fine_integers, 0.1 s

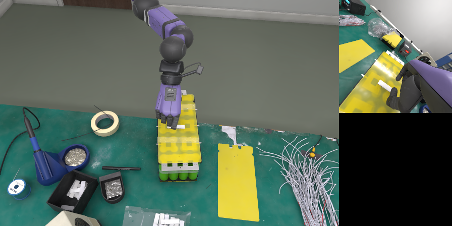R 534 249 179, -1 -1 -100, 100 3 -1, 6, tips 17 30 103, 18 66 105, 6 36 86, -9 32 78, -18 33 70. Base. Camera 1040 286 883, -61 -6 -79, -11 99 1
53353,24945,17879,21837,22556,-151,609,1750,2967,10340,1780,6566,10518,592,3586,8588,-874,3173,7835,-1831,3256,7005,0,0,0

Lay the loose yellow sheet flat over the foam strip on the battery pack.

53326,24996,18003,21834,22557,-178,641,1734,2917,10397,1820,6591,10539,580,3613,8623,-874,3162,7807,-1794,3281,7052,1,-7,0
